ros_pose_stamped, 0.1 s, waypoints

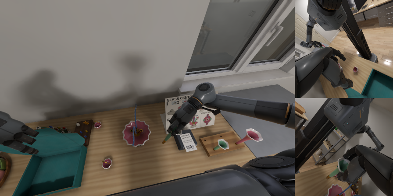R 307 -173 349, -14 44 -89, -50 74 45, 35, tips 17 20 123, 26 73 124, 6 70 125, -14 43 56. L 320 386 416, -1 0 -100, 46 89 0, 47, tips 17 -3 124, 27 -89 125, 6 -44 75, -13 -40 66. Base. Head -10 48. Camera 128 -14 797, 66 -12 -74, -18 -98 0
right_pose: {position: {x: 0.3072, y: -0.1735, z: 0.3485}, orientation: {x: 0.269, y: -0.933, z: -0.239, w: 0.008}}
right_gripper: {position: 0.0354}
right_thumb: {thumb_x: 0.0168, thumb_y: 0.0199, thumb_z: 0.1228}
right_index: {index_x: 0.0259, index_y: 0.0733, index_z: 0.1241}
right_middle: {middle_x: 0.0056, middle_y: 0.0703, middle_z: 0.1245}
right_ring: {ring_x: -0.0136, ring_y: 0.0431, ring_z: 0.0563}
left_pose: {position: {x: 0.3204, y: 0.3861, z: 0.4160}, orientation: {x: -0.234, y: -0.972, z: -0.001, w: 0.004}}
left_gripper: {position: 0.0470}
left_thumb: {thumb_x: 0.0166, thumb_y: -0.0032, thumb_z: 0.1236}
left_index: {index_x: 0.0274, index_y: -0.0893, index_z: 0.1250}
left_middle: {middle_x: 0.0056, middle_y: -0.0441, middle_z: 0.0749}
left_ring: {ring_x: -0.0131, ring_y: -0.0401, ring_z: 0.0663}
base: {forward: 0.0000, left: 0.0000, turn_left: 0.000}
head: {pan: -0.176, tilt: 0.838}

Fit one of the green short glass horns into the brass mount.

right_pose: {position: {x: 0.3883, y: -0.1168, z: 0.3185}, orientation: {x: 0.138, y: -0.948, z: -0.285, w: -0.040}}
right_gripper: {position: 0.0205}
right_thumb: {thumb_x: 0.0177, thumb_y: 0.0356, thumb_z: 0.1196}
right_index: {index_x: 0.0250, index_y: 0.0629, index_z: 0.1225}
right_middle: {middle_x: 0.0056, middle_y: 0.0595, middle_z: 0.1206}
right_ring: {ring_x: -0.0135, ring_y: 0.0431, ring_z: 0.0562}
left_pose: {position: {x: 0.3203, y: 0.3861, z: 0.4159}, orientation: {x: -0.235, y: -0.972, z: 0.000, w: 0.004}}
left_gripper: {position: 0.0468}
left_thumb: {thumb_x: 0.0169, thumb_y: -0.0028, thumb_z: 0.1236}
left_index: {index_x: 0.0273, index_y: -0.0898, index_z: 0.1250}
left_middle: {middle_x: 0.0056, middle_y: -0.0441, middle_z: 0.0750}
left_ring: {ring_x: -0.0134, ring_y: -0.0401, ring_z: 0.0656}
base: {forward: 0.0007, left: 0.0000, turn_left: 0.000}
head: {pan: -0.182, tilt: 0.838}
